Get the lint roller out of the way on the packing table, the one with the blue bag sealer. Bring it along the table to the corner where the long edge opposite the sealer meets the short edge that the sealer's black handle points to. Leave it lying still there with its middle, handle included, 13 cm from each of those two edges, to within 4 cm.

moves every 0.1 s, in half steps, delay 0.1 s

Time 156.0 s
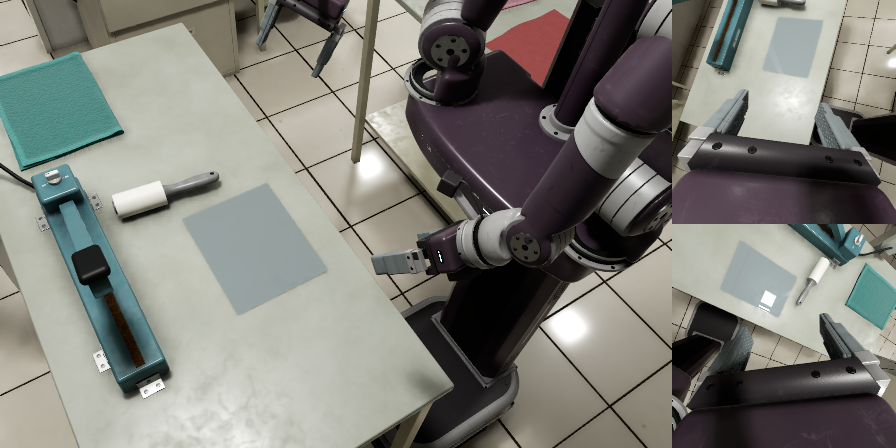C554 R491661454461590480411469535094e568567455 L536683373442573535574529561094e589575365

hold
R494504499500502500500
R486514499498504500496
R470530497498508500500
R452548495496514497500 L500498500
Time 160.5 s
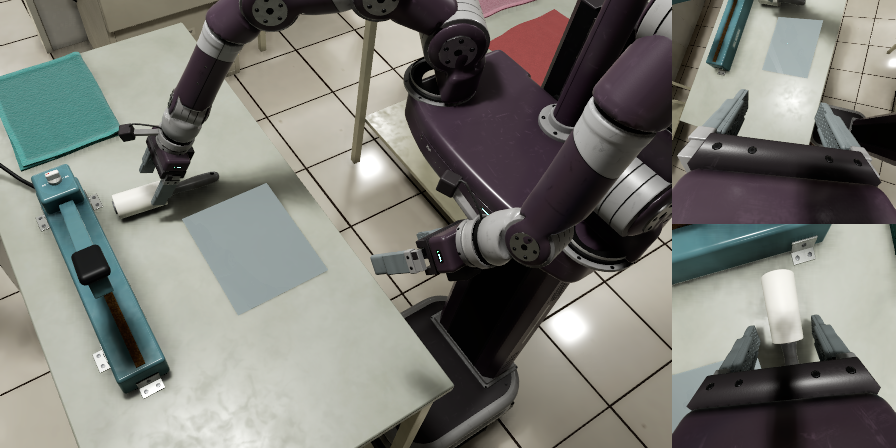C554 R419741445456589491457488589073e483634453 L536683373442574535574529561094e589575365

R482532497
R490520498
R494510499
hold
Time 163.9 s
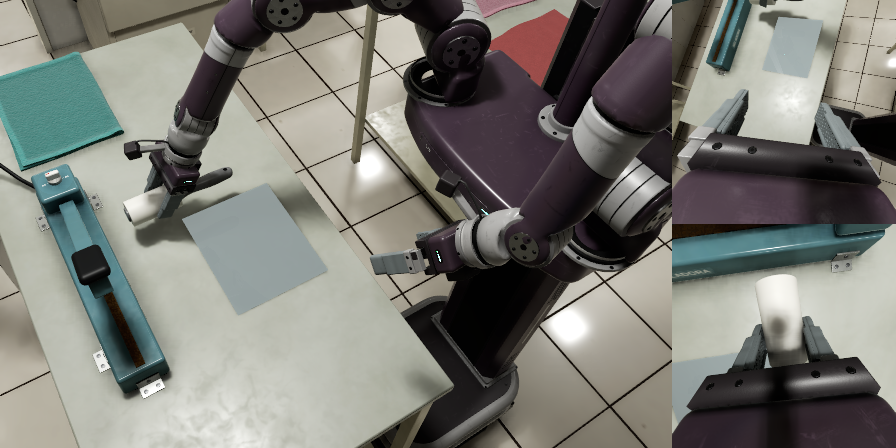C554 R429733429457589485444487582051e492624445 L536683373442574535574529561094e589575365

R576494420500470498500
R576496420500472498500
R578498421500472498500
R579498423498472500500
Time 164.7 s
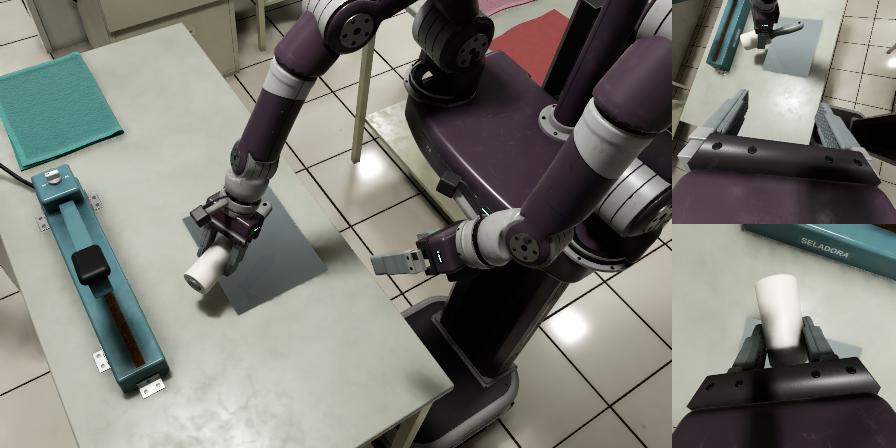C554 R462732395468590470415487552051e512622431 L536683373442574535574529561094e589575365

R584498430498472500500
R584498432498472498500
R585498434500472498500
R587500435500470500500
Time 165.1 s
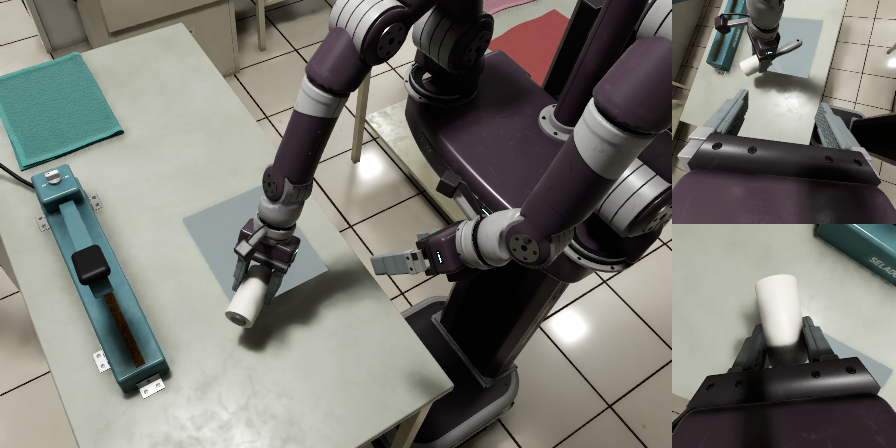C554 R480732379475590464406488533051e522622425 L536683373442574535574529561094e589575365

R587502437498472500500
R587506439498472500500
R588512441498472500500
R588514441498472500500
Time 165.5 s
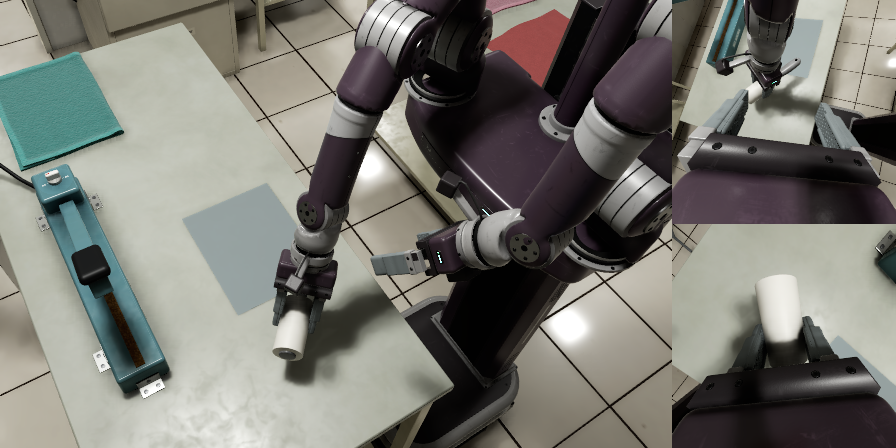C554 R499734366483590460402487512051e530623419 L536683373442574535574529561094e589575365

R585514445498472498500
R580514450498474498500
R569516458496478499500
R552526469498484500500
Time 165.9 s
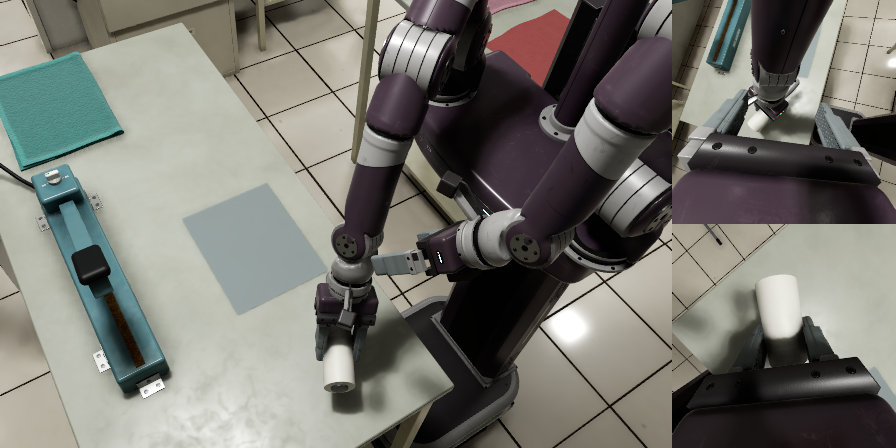C554 R520738352493590456401488490051e539628412 L536683373442573535574529561094e589575365

R536534480498490500500
R518536491498494500500
R507532497
R502524500
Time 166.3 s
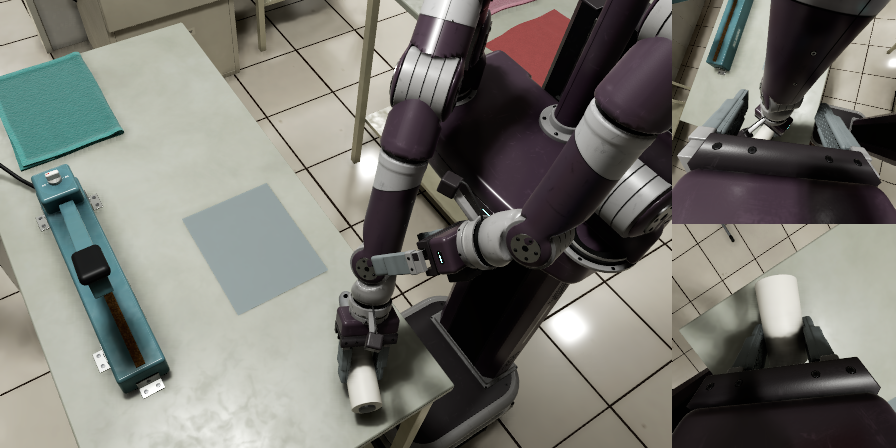C554 R526745348496589455402488484051e541635410 L536683373442573535574529561094e589575365

R502514502
R502506502
hold
hold
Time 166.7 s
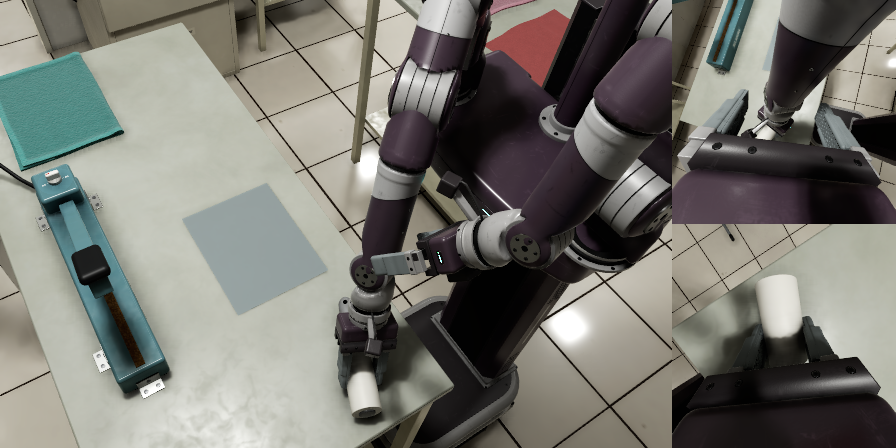C554 R526748348496589455402488484051e541638410 L536683373442573535574529561094e589575365

R500500502
R500498502
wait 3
R502498500500500500519
R502500502
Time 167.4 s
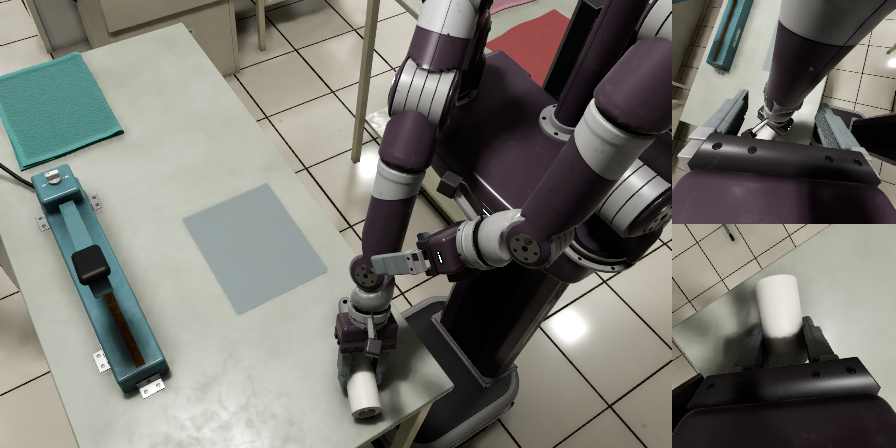C554 R526748348496589455402488484051e541638409 L536683373442573535574529561094e589575365

hold
R500500502
hold
R499490504
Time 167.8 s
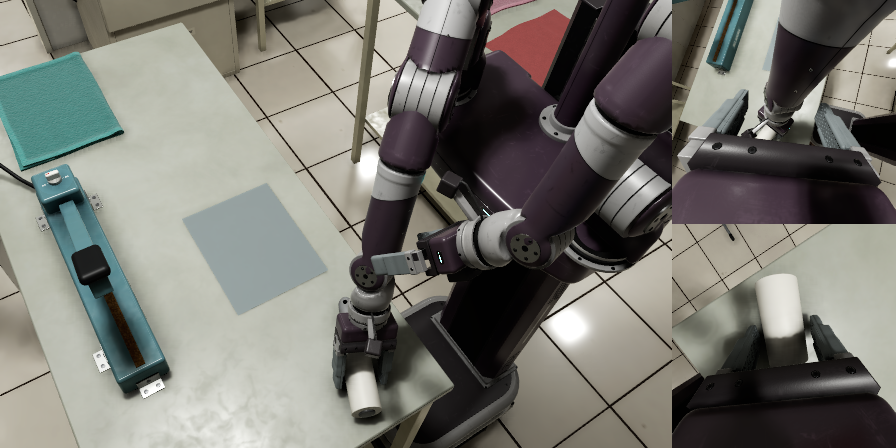C554 R526749348496589455402488484070e541639410 L536683373442573535574529561094e589575365

R501480506500500500510
R502462513
R503442519500500500505
R504428525502500500500
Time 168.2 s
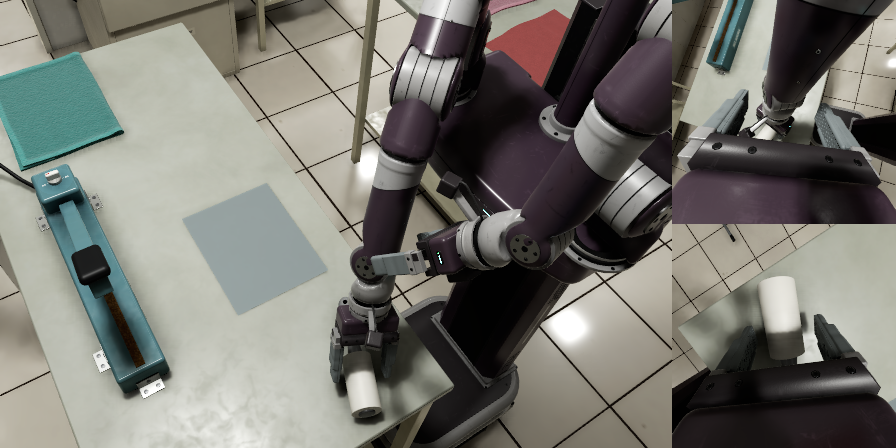C554 R526743350496589455402488484085e541634411 L536683373442573535574529561094e589575365

R503420529504500501505
R503422529504500501500
R503430527504500499504
R502450521504500499500
